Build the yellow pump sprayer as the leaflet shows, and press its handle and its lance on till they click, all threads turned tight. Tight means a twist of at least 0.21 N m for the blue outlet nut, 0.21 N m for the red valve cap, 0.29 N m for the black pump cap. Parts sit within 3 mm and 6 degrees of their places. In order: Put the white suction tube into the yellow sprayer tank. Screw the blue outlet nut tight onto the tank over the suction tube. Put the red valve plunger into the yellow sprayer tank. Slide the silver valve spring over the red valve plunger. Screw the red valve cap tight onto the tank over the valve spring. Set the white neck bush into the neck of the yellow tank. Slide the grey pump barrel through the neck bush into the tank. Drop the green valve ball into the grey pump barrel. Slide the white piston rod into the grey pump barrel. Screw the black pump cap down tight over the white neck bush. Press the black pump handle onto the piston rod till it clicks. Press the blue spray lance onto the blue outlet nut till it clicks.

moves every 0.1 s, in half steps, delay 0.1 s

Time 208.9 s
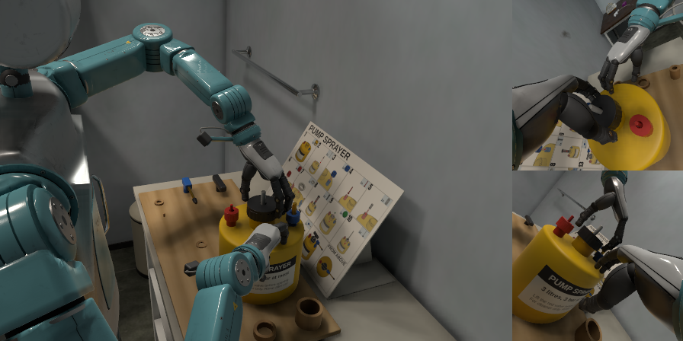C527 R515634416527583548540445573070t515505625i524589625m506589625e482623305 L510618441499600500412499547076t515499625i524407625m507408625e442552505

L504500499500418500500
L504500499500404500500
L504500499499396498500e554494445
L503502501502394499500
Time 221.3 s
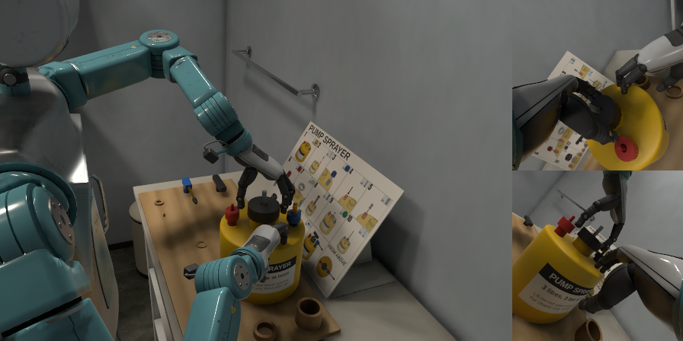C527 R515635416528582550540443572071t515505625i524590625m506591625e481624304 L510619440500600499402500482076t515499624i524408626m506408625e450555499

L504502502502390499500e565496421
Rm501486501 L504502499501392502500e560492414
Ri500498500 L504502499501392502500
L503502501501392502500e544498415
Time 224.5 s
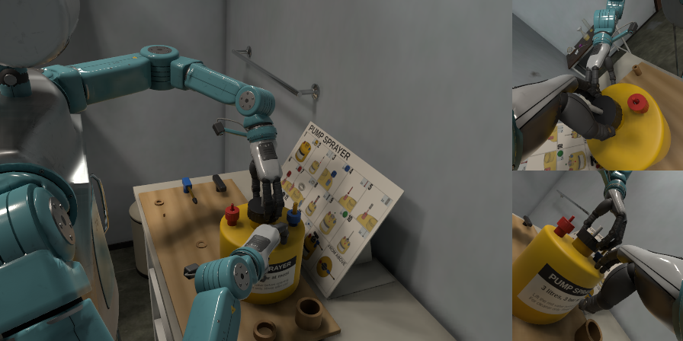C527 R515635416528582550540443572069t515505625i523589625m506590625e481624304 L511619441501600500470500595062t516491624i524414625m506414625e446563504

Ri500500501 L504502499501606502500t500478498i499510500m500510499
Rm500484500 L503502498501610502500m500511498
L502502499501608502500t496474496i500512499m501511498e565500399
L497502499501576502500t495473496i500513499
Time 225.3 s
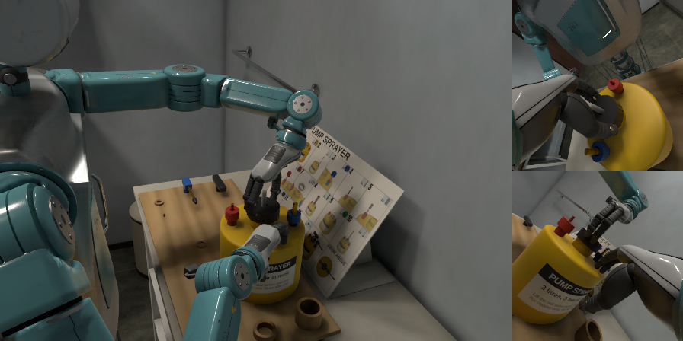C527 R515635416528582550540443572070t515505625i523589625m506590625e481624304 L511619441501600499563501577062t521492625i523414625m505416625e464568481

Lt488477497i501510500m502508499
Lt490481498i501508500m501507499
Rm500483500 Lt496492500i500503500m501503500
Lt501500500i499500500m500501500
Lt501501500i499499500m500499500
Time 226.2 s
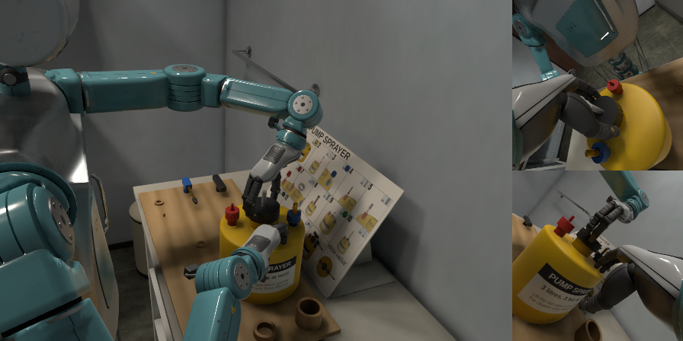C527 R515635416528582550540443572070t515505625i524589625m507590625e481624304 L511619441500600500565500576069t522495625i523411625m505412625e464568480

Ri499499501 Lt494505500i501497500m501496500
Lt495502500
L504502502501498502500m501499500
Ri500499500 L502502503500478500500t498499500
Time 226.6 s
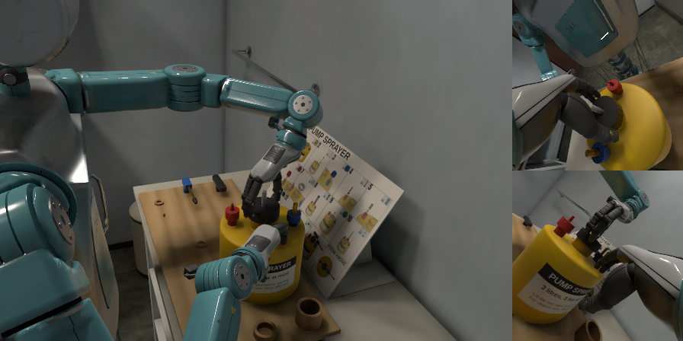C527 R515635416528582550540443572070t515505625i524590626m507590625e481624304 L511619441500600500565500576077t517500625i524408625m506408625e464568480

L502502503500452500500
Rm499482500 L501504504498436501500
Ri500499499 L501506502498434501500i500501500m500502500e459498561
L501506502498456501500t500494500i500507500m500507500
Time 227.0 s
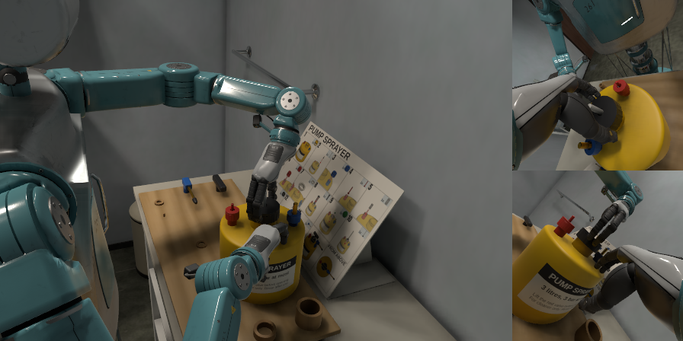C527 R515635416528582550540443572070t515505625i524589626m506590625e481624304 L511619441500600500528500596076t515499625i524408625m506408625e458568491

Rm500482500 L501504502498482501500t500490500i500511500m500510500
Ri500499500 Lt500490500i500505500m500505500
L504502502t500502500i500505500m500500499
Lt500490500i499505500m500505499
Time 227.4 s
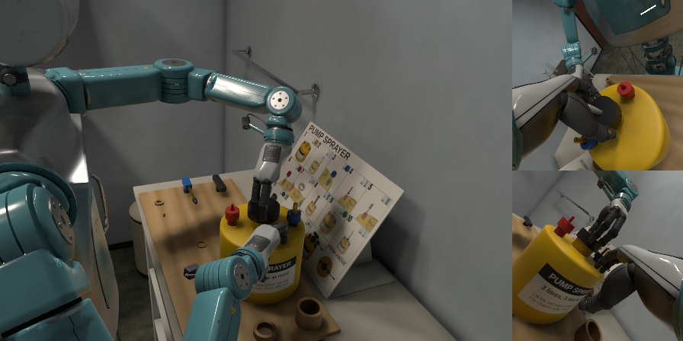C527 R515635416528582550540443572070t515505625i524589625m506590625e481624304 L511620441500600500520500598065t515494625i524415625m506414625e456568493

Lt501475497i499513499m500514497
Lt502460493i498519498m499520496
Li498519498
Ri500499501 L504502502500502500500t502460491i498522497m499522495
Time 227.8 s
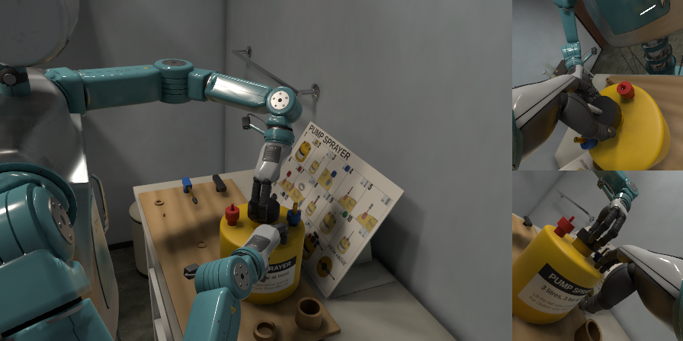C527 R515635416528582550540443572070t515505625i524589625m506590625e481624304 L511620441500600500521500598062t516492625i524416625m506415625e456568493

Rm500481500
L504502502500504500500
Rm500481499 L504502502500506500500
L504502502500528500500t501463492i499520497m500520496
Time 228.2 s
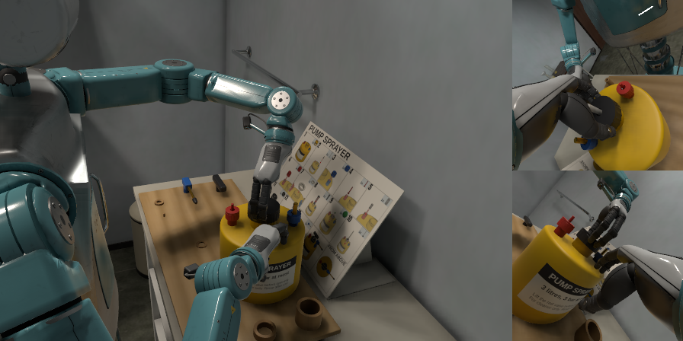C527 R515635416528582550540443572070t515505625i524589626m506590626e481624304 L511620441500600500523500597061t517492625i524416625m505416625e456568493

L504502502500554500500t499466494i499518498m501518497
L503502501500564500500t495471495i500516498m501516497
L499502503500560500500t489474496i500515499m502513498
L498502504501542502500t483476497i501514499m502511498
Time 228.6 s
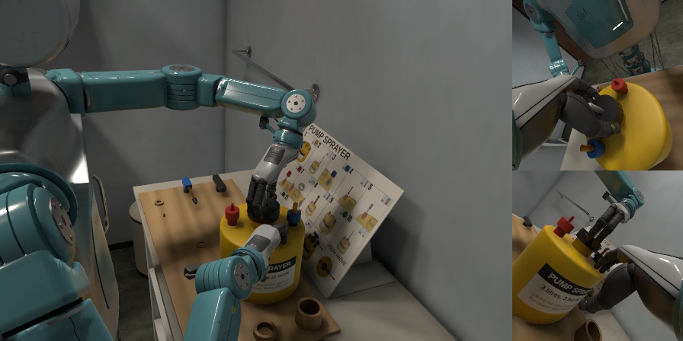C527 R515635416528582550540443572070t515505625i524589626m507590626e481624305 L511620441500600499558500582060t528492624i522415625m504418625e463569483

Ri500499500 Lt480478497m503510498
Ri500499499 Lt478478497i501512499m504510498
Li500508499
Ri500500499 Lt487468494i500510499m502513497
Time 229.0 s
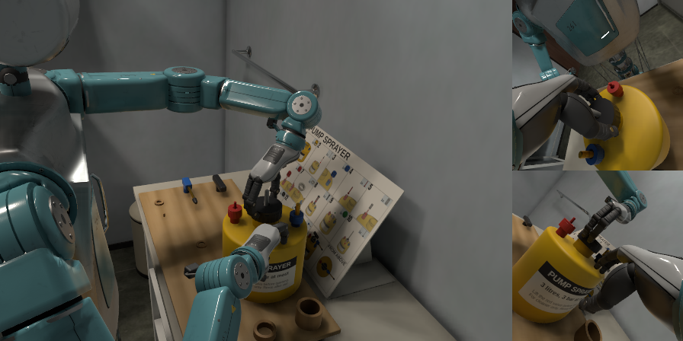C527 R515635416529582550540443572069t515505625i524589625m506589625e481624305 L511620442500600500563500578060t519494625i524420625m506417625e464569481

Rm500483499 Lt489464493i499511499m501515497
L503502493t489463493
Ri500500501 Lt488465494
L502502492497502499500t488466494i500510499e502494499
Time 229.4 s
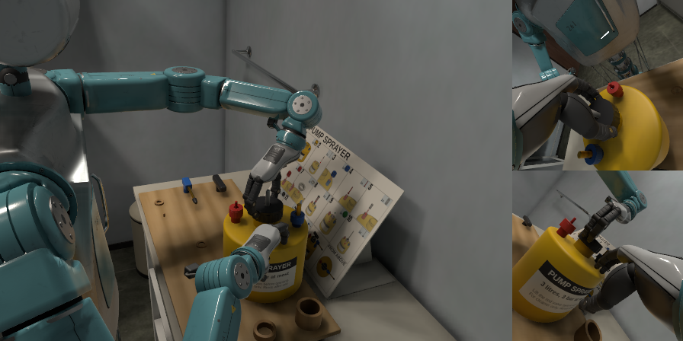C527 R515635416529582550540443572069t515505625i524589625m506589625e481624304 L511620442500600501563500577060t518494625i524421625m506417625e464569481

L502502492497490499500t488468494i500509499m501514497
R502532499 L502502492498478501500t488469494m501513497
R499522498m501484500 L503502493498472501500t489469495i499508499
R498510497 L503502493500472500500t493470495i499506499
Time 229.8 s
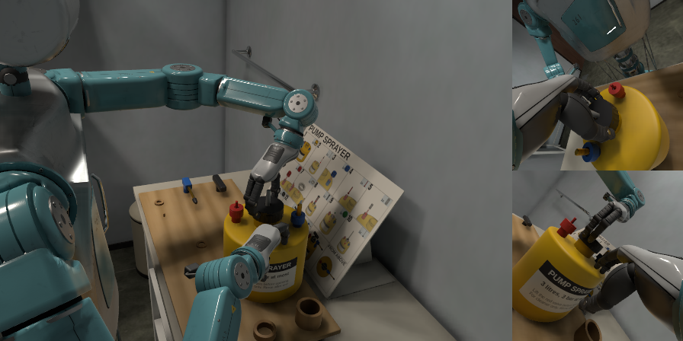C527 R515635416528582549540443572069t515505625i524589626m505589625e481624304 L511619442500600500553500585060t512494624i525422625m508417625e463568484

R498498497 L503504493500484500500t498472497m499513498
R497490495 L503502493497494499500t503474498i499505500
R497486495m501490499 L499500491497492499500t507475498
R496484493m501496499 L493496490500486500500t508475498
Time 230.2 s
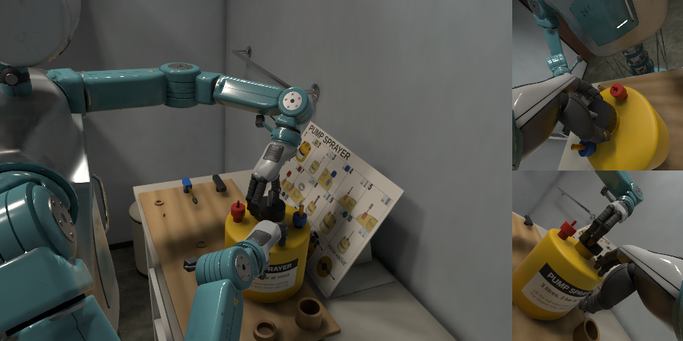C527 R515632415526585546542447574063t515505625i524589626m507577625e483622305 L511619442500600500544500590059t505493623i525422625m508415625e460568487

R489486491m500507500 L491498489500476500500
R482492488m500513501 L488498489500470500500t506474497i498507499m498516497e476492533
R478496486m499513501 L483498489500468500500e474490534
R478496486m499508500 L483496489500468500500t506473497i498508499e473490532
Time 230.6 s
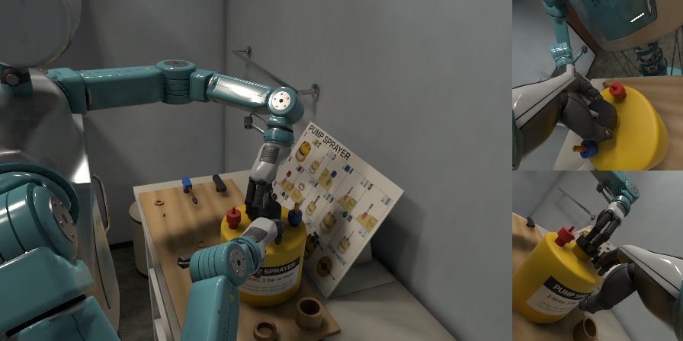C527 R511630413525585546542448574068t515505625i524589626m507586626e483621302 L508619439500600500524500597060t511492624i525420626m507415626e455568494

R481496486 L485492488500468500500
R485500488 L485494488499472498500t504475497
R490500492 L488500493499480498500
R496500498 L492504496500488500500
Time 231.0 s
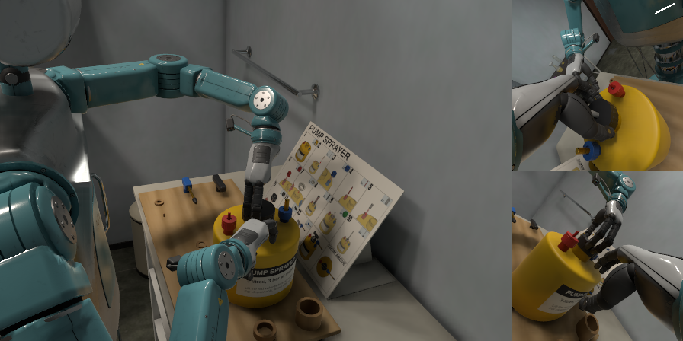C527 R508629410525585546542448574069t515505625i524589626m506589625e481621300 L505619437500600500504500600060t514492624i524420626m506415626e450567500

L499504498500494500500
L500502500
hold
hold
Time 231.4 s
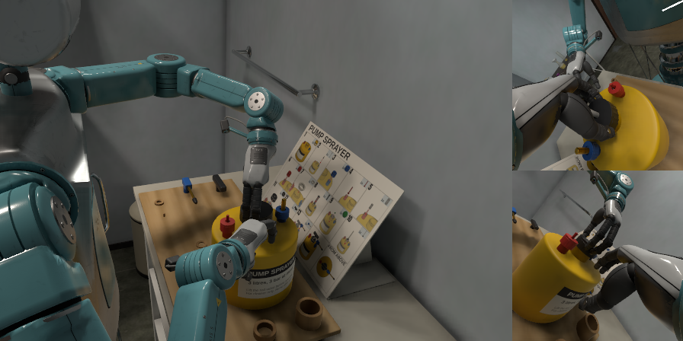C527 R508629410525585546542448574069t515505625i524589626m506589625e481621300 L504619437500600499502501600060t514492624i524420626m507415626e450567500

L503504501t501481498i499507499m500511498
Lt500494500i500502500m500504500
Lt500501500i500499500m500499500
Lt500501500i500499500m500499500
Lt499501500i499498500m500498500
Lt499502500i499498500m500498500
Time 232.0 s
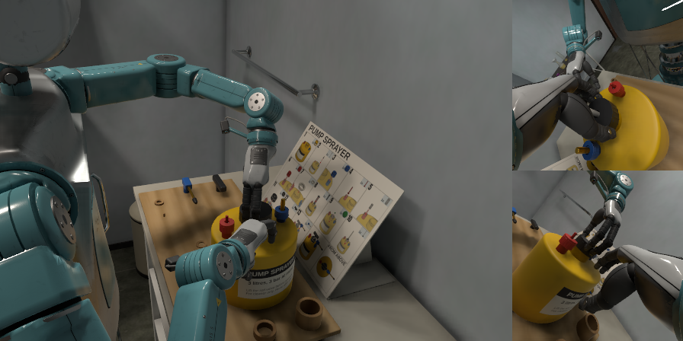C527 R508629410525585546542448574069t515505625i524589626m506589625e481621300 L505620437500600500502500600064t516494624i525417625m507413626e450567500

Lt499505500i499493500m500495500
Lt499511500i499485500m499489500
Lt500509500i499484499
Lt500505500i500492500m500495500
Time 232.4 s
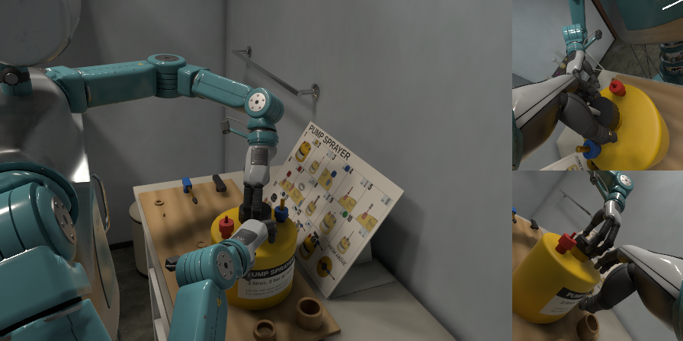C527 R508629410525585546542448574069t515505625i524589626m506589625e481621300 L505620437500600500502500600081t514502625i524406626m507405626e450567500

Lt501500500i500499500
Li500502500
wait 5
L498500501
hold
hold
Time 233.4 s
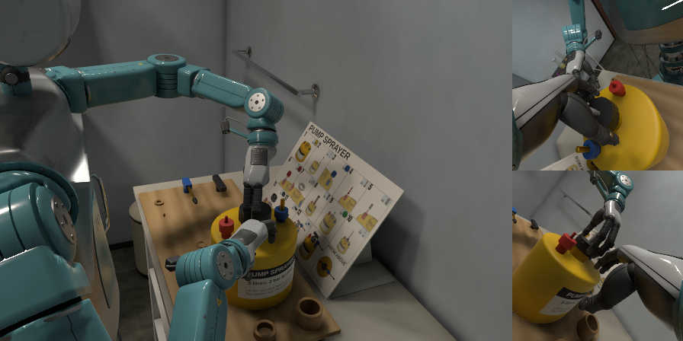C527 R508629410525585546542448574069t515505625i524589626m506589625e481621300 L505620437500600500502500600086t515504625i524403625m507402626e450567500

hold
L500478500
L500454500
L500442500
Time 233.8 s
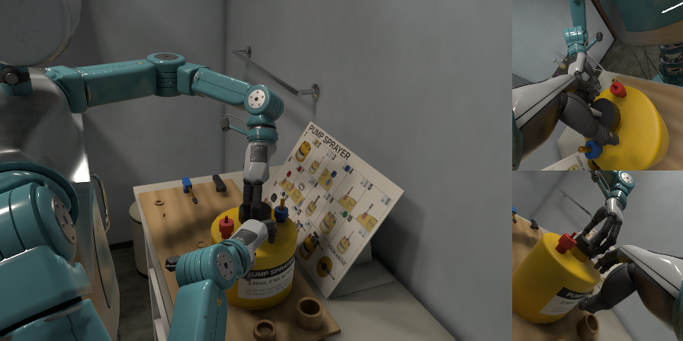C527 R508629410525585546542448574069t515505625i524589626m506589625e481621300 L505615437500600500502500600086t515504625i524403625m507402626e450565500

L499440503501498502500t500498500i500503500m500502500e498466501
L497442514500492500500t500493500i500509500m500507500e488466511
L492452532500484500500t500489500i500513500m500511500e472472523
L485476553500468500500t500490499i500512500m500511499e450484540
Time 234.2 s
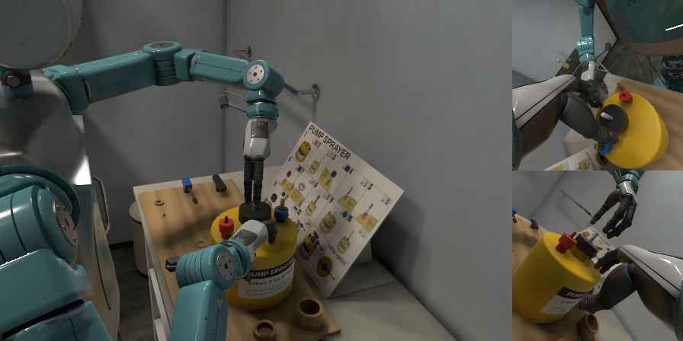C527 R508629410525585546542448574069t515505625i524589626m506589625e481621300 L504603440500600500496500600073t516498625i524411625m507409626e447558503

L481506573500450500500t500490499i500512500m500512499e427492553
L479526588498444501500t500489500i500511500m500512500
L475538596498444501500t500489500i500505500m500510500
L474544599500446500500t500496500i500504500m500505500
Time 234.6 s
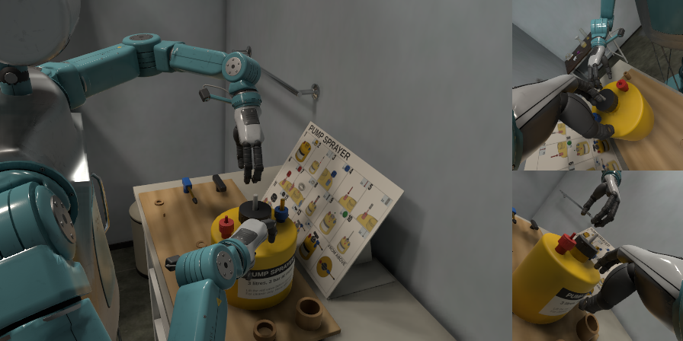C527 R508629410525585546542448574069t515505625i524589626m506589625e481621300 L499607458500600500458500591046t515485624i524424625m507423625e429559515

L474544599500448500500t500497500m500503500
L474544599500448500500t499500500i500501500e417510527
L476544598501448502500t500491499i500505499m499505499e424506519
L476542598501450502500t499500500i500501500m500501500
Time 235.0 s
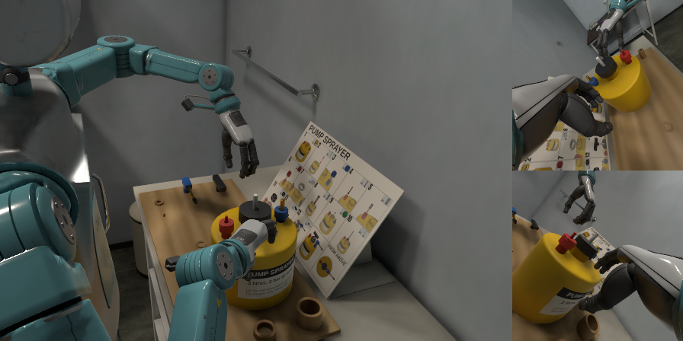C527 R508629410525585546542448574069t515505625i524589626m506589625e481621300 L494617479500600500426500567040t515482624i524426625m507426625e411562521

L476544598500450500500t501491499i500505500m500504499
L474544599502450499500t500502501i500498501m500498501
L474544599502448499500
L476544598500448500500i500497500
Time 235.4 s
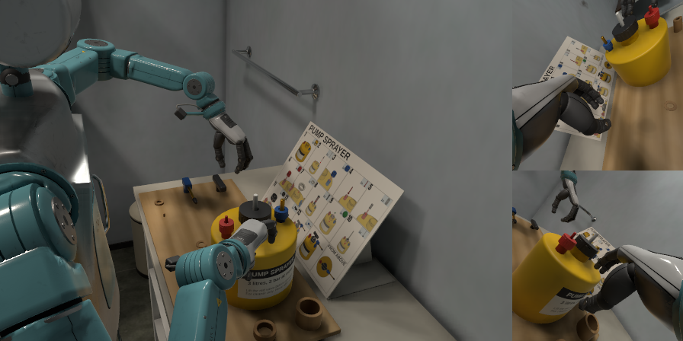C527 R508629410525585546542448574069t515505625i524589626m506589625e481621300 L489625498500600500408500540035t515478624i524428626m506428625e400565522

L476544598501450502500t500502500
L476544598503448501500
L476546598502446499500
L477548592500442500500e487504499
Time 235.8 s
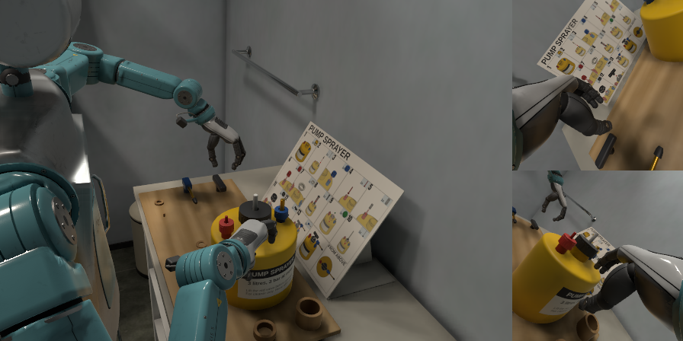C527 R508629410525585546542448574069t515505625i524589626m506589625e481621300 L483636522500600500400500496040t515481625i524426625m506426626e390568522

L478552587500440500500e497504499
L483556569502454499500
L488560551503474501500
L494550528503488501500
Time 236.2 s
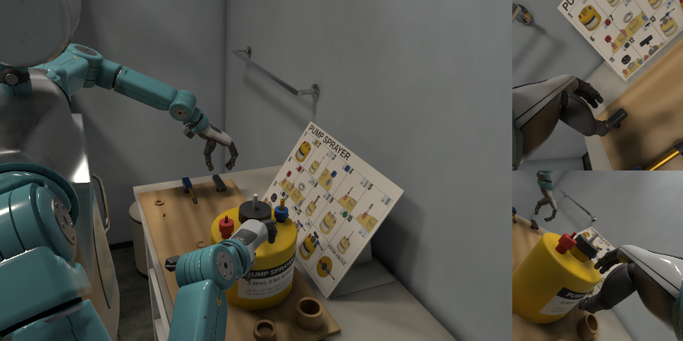C527 R508629410525585546542448574069t515505625i524589626m506589625e481621300 L480646536500600499406500465040t515481624i524426625m506426626e390569522

L499538510500494500500
L500520500
hold
L500500500
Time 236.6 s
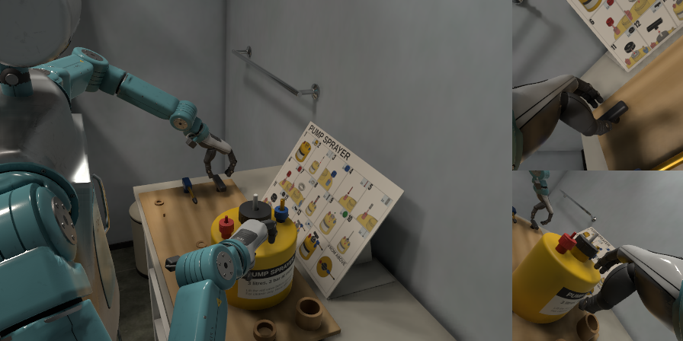C527 R508629410525585546542448574069t515505625i524589626m506589625e481621300 L479653538500600499408500461040t515481624i524426625m506426626e393571522

hold
hold
L500514500
L501530502502500499500
L501534502
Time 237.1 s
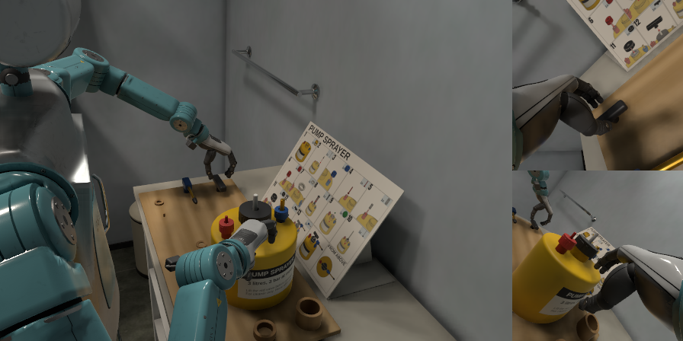C527 R508629410525585546542448574069t515505625i524589626m506589625e481621300 L479655538500600500408500461040t515481624i524426625m506426626e393572522

L500528500
L500518500
hold
L500500500
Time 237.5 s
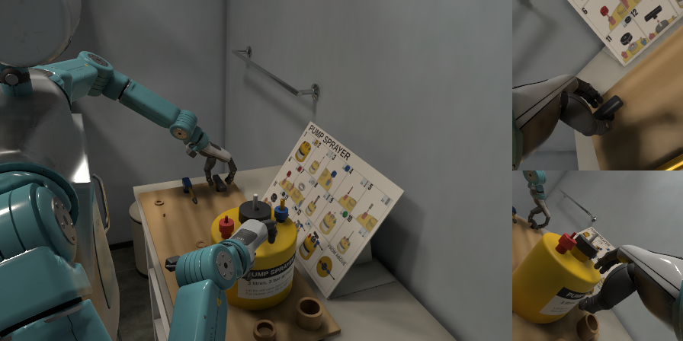C527 R508629410525585546542448574069t515505625i524589626m506589625e481621300 L479660539500600500408500461040t515481624i524426625m506426626e395574522

Lt500497500i500503500m500504500
Lt500491500i500508500m500509500
Lt500487500i500512500m500513500
Lt500488500i500512500m500513500
Lt500490500i500511500m500506500
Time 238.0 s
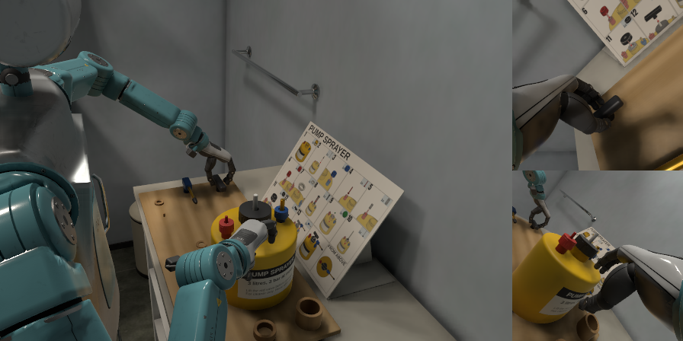C527 R508629410525585546542448574069t515505625i524589626m506589625e481621300 L479660539500600500408500461025t515474625i524432625m506434626e395574522

Lt500500499i500501500m500502499
Lt501488496i499504498m500506497
Lt502478491i498508496m499511494
Lt503470488i498513495m499514493
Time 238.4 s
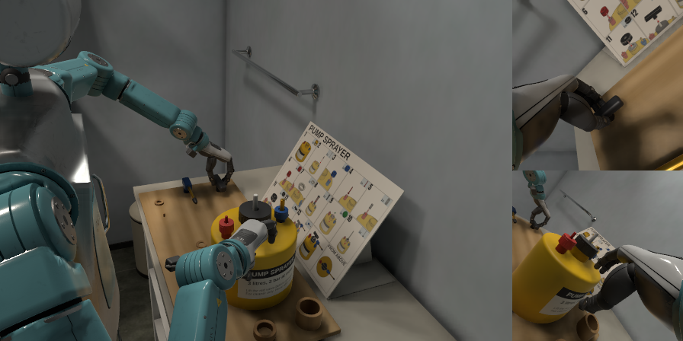C527 R508629410525585546542448574069t515505625i524589626m506589625e481621300 L479660539500600500408500461019t515471625i524438626m506438626e395574522

Lt503472489
Li498514495m499515493
hold
hold
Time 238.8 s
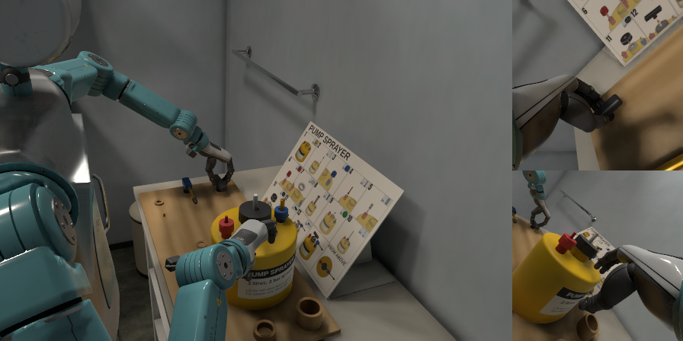C527 R508629410525585546542448574069t515505625i524589626m506589625e481621300 L479660539500600500408500461016t516469624i524438625m506439625e395574522

L500482500
L501466497
L503460486
L508458468500504500500
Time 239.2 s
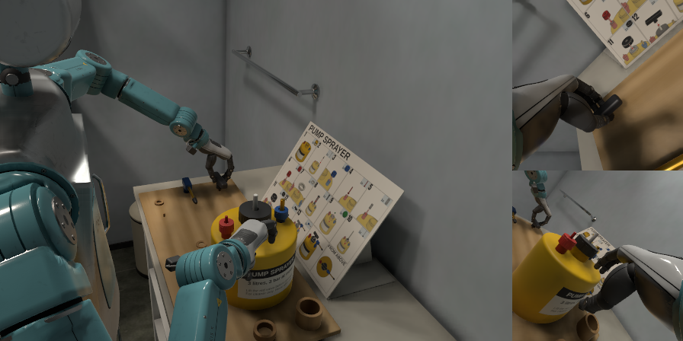C527 R508629410525585546542448574069t515505625i524589626m506589625e481621300 L479655538501600500408501461016t516469624i524438625m505439625e393572522

L516456444500520500500
L522452425500538500500
L524450414499542503500e508482502
L524450410498540501500e516480502
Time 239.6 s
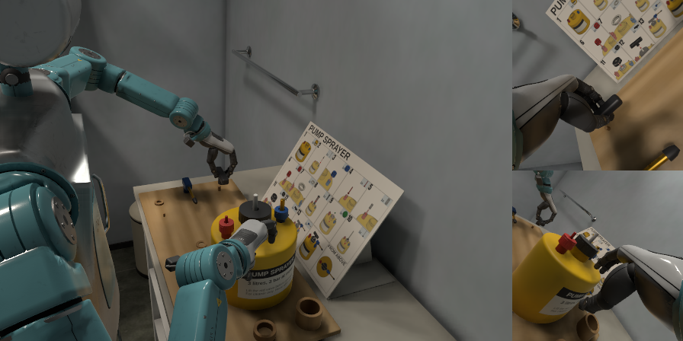C527 R508629410525585546542448574069t515505625i524589626m506589625e481621300 L483646525501600501402501479016t516469624i524438625m505439625e392569522

L524450407500540500500
L523450408500538500500
L524450410498536501500
L525450411498536501500
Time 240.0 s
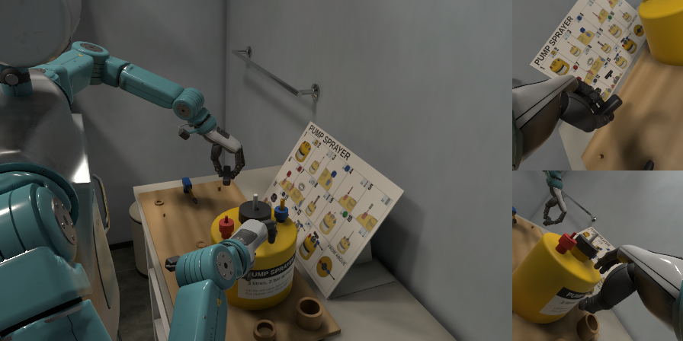C527 R508629410525585546542448574069t515505625i524589626m506589625e481621300 L487636508500600501400500504016t516469624i524438625m505439625e395567522

L526450408500536500500
L524450410500538500500t502473489e550478496
L524450410498538501500e553474493
L524450410498536501500e558478490
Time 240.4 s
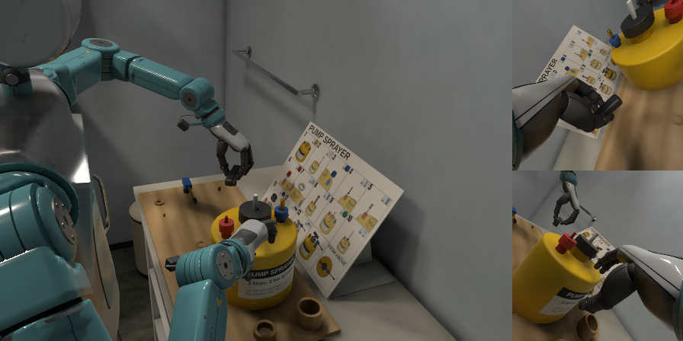C527 R508629410525585546542448574069t515505625i524589626m506589625e481621300 L493625488500600501405500532016t515469624i524438625m505439625e404563522

L524450410500536500500e559476487
L524452410500536500500
L526450408498536501500
L526452408498536501500
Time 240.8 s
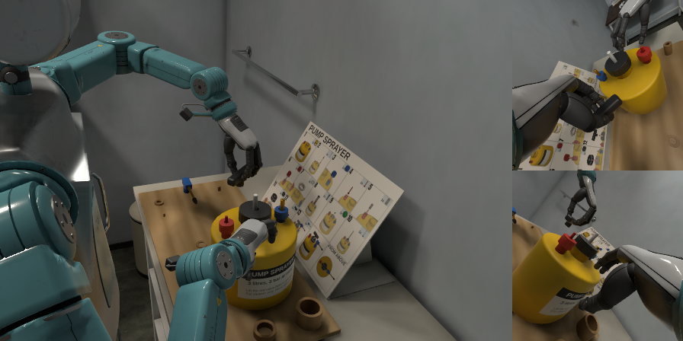C527 R508629410525585546542448574069t515505625i524589626m506589625e481620300 L498613466500600501419499559016t515469624i524438625m505439625e421557518

L525450411499538498500
L523450412499540498500e571480462
L523454415500540500500e569482459
L522462421500534500500e563488458
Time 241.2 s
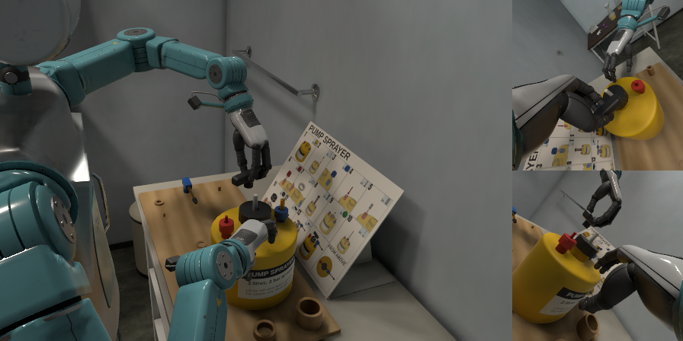C527 R508629410525585545542448574069t515505625i524589626m506589625e481621300 L504603447500600501440500580016t515469624i524438625m505439625e436553510

L516482444498522501500e542494469
L507500471t501473490
L502506489
hold
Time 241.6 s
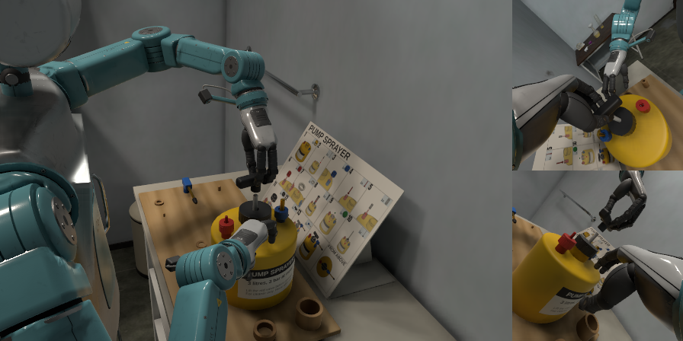C527 R508629410525585546542448574069t515505625i524589626m506589625e481621300 L506599437500600500451500587016t515469624i524438625m505439625e443552505

hold
hold
hold
L499504503499506498500
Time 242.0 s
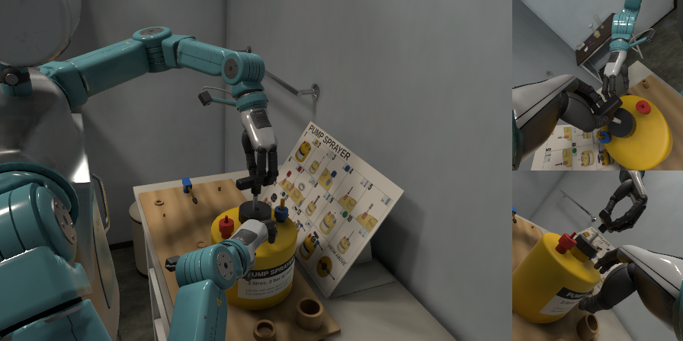C527 R508629410525585546542448574069t515505625i524589626m506589625e481621300 L506600436500600500451500587016t514469624i524438625m505439625e443553505

L501508504499510498500
L499512503
L500512500
L500512500
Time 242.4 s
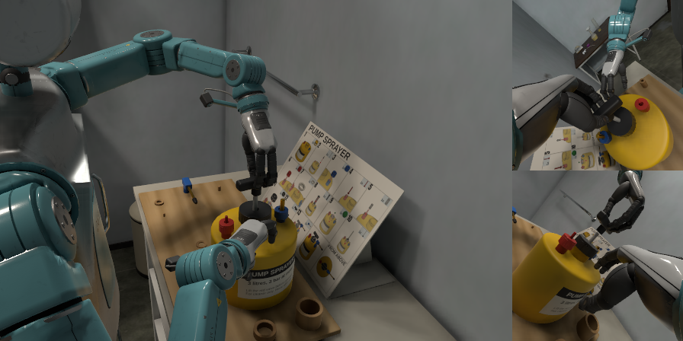C527 R508629410525585546542448574069t515505625i524589626m506589625e481621300 L506601437500600500455501589016t514469624i524438625m505439625e443555505

L500514500
L500516500
L500516500
L500516500
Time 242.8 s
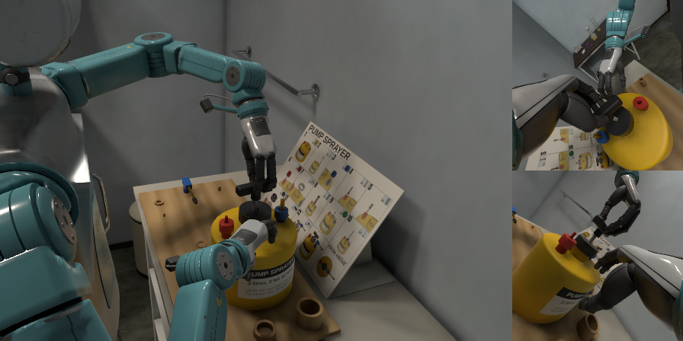C527 R508629410525585546542448574069t515505625i524589626m506589625e481621300 L506605437500600500455501589016t514469624i524438625m505439625e443556506

L500516500
L500518500
L500526500
L499532503m501514494
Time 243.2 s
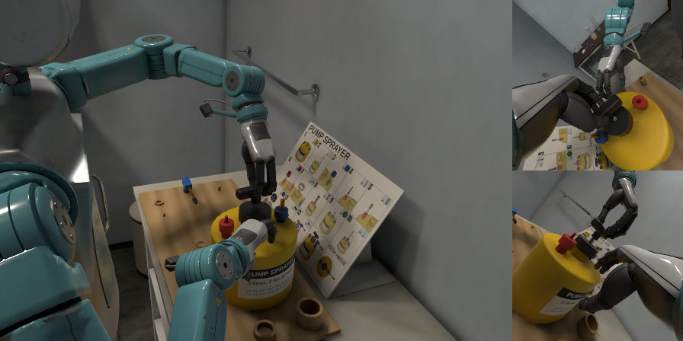C527 R508629410525585546542448574069t515505625i524589626m506589625e481621300 L507606436501600499454501589016t514470624i524439625m505439625e443557506

L499536503t504472489m500514494
L499536503
hold
hold
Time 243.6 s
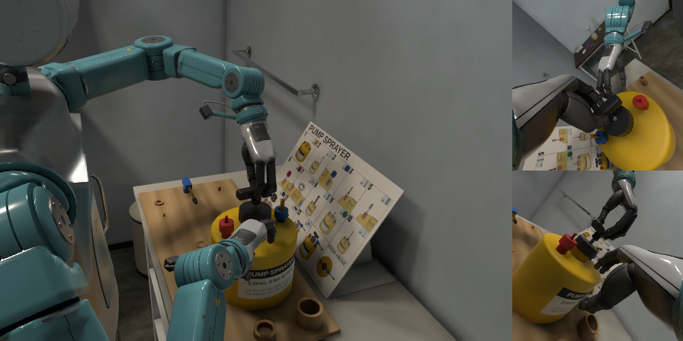C527 R508629410525585546542448574069t515505625i524589626m506589625e481621300 L507607436502600499454502589016t515470624i524439625m506439625e443558506

L498522504
L498510504
L499500503e497494502
L498488501e499486498
